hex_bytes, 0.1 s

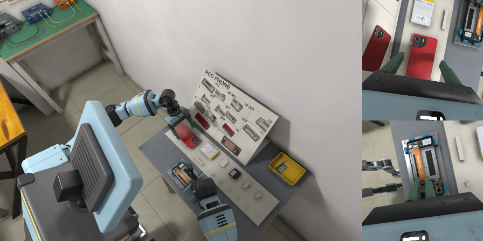R -68 986 309, -31 87 38, 76 -1 65, 13. L -87 970 578, 32 87 -38, -76 0 -65, 92. Base. Camera 1025, -9 83 55, 99 11 0

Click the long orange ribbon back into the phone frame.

7F37F380E800800800FF38008008008008008002A5800800800
